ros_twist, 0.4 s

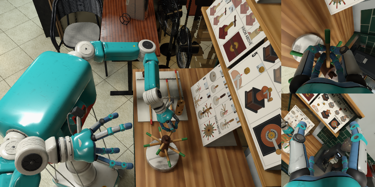R 422 -203 1489, 78 58 -24, 58 -81 -8, 126, tips 0 -73 123, 72 0 123, 0 72 123, -72 0 123. L 544 146 1026, 60 -15 -79, 72 52 45, 13, tips 0 12 123, 14 0 123, 0 -14 122, -13 0 122. Base. Camera 543 -461 2054, -17 59 -79, 95 31 2

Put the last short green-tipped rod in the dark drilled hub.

right_twist: {linear: {x: 0.000, y: 0.000, z: 0.000}, angular: {x: 0.00, y: 0.00, z: 0.00}}
right_gripper: {position: 0.126}
right_thumb: {thumb_x: 0.000, thumb_y: 0.000, thumb_z: 0.000}
right_index: {index_x: 0.000, index_y: 0.000, index_z: 0.000}
right_middle: {middle_x: 0.000, middle_y: 0.000, middle_z: 0.000}
right_ring: {ring_x: 0.000, ring_y: 0.000, ring_z: 0.000}
left_twist: {linear: {x: -0.013, y: -0.046, z: 0.001}, angular: {x: 0.00, y: 0.00, z: 0.00}}
left_gripper: {position: 0.000}
left_thumb: {thumb_x: 0.000, thumb_y: 0.000, thumb_z: 0.000}
left_index: {index_x: 0.000, index_y: 0.000, index_z: 0.000}
left_middle: {middle_x: 0.000, middle_y: 0.000, middle_z: 0.000}
left_ring: {ring_x: 0.000, ring_y: 0.000, ring_z: 0.000}
cmd_vel: {linear: {x: 0.000, y: 0.000}, angular: {z: 0.000}}
